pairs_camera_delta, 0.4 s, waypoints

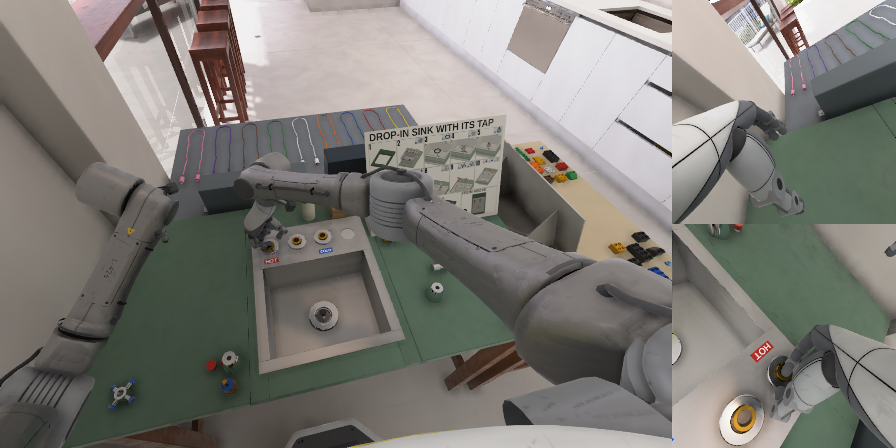R -177 48 851, 29 50 81, -84 54 -4, 8, tips 17 33 122, 19 66 122, 7 48 68, -12 47 60. L -428 -6 727, 0 64 77, 52 66 -55, 91, tips 10 2 133, 26 -105 135, 7 -105 135, -11 -43 71. Base. Head -12 50. Camera 1559, 0 -64 -77

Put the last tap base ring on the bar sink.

R: position x=+0 y=-19 z=-22 grip=+1 thumb thumb_x=+1 thumb_y=-1 thumb_z=+0 index index_x=+0 index_y=+2 index_z=+1 middle middle_x=+0 middle_y=-1 middle_z=+7 ring ring_x=+0 ring_y=-2 ring_z=+5 | L: position x=+0 y=+0 z=+0 rotation rx=+0.0 ry=-0.1 rz=+0.1 thumb thumb_x=+0 thumb_y=+0 thumb_z=+0 index index_x=+0 index_y=-1 index_z=+0 middle middle_x=+0 middle_y=-1 middle_z=+0 ring ring_x=+0 ring_y=+0 ring_z=+0 | base forward=+0 left=+0 turn_left=+0.0 | head pan=-0.1 tilt=-0.1
